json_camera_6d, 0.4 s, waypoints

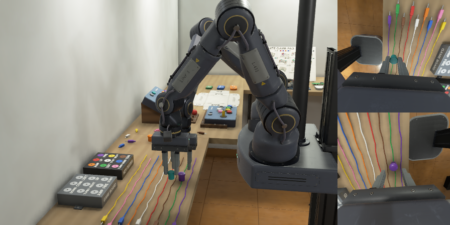R 47 196 1404, 2 96 28, 98 4 -20, 46. L 8 182 1198, 2 96 28, -98 -4 19, 22. Base. Camera 640, -2 -96 -28
{"right": {"position": [0.047, 0.196, 1.404], "rotation": [0.198, -0.276, 0.941, 0.980, 0.039, -0.195], "gripper": 0.046}, "left": {"position": [0.008, 0.182, 1.198], "rotation": [-0.189, 0.276, -0.943, -0.982, -0.036, 0.186], "gripper": 0.022}, "base": [0.000, 0.000, 0.000]}

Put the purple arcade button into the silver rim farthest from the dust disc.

{"right": {"position": [0.048, 0.203, 1.412], "rotation": [0.199, -0.275, 0.941, 0.980, 0.040, -0.196], "gripper": 0.046}, "left": {"position": [0.008, 0.182, 1.199], "rotation": [-0.189, 0.275, -0.943, -0.982, -0.036, 0.186], "gripper": 0.000}, "base": [0.000, 0.000, 0.000]}
